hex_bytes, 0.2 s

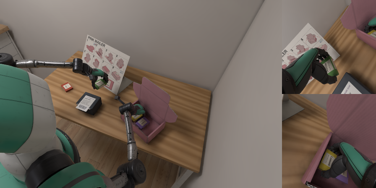R 18 918 637, -7 100 5, 71 1 70, 76, tips 14 1 124, 21 93 126, 4 93 126, -12 93 122, -28 89 109. L -215 778 771, 1 100 0, -72 0 -69, 76, tips 15 -3 124, 21 -94 125, 4 -94 125, -12 -93 122, -28 -90 109. Base. Camera 937, 5 74 67, 100 -6 0

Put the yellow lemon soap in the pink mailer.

8008008008008008002FA7FF7BE7FA8008317F78008277FF80081C7FF7FF8137F78008008008008008005D4800800800800800800800800800800800800800800800800800800
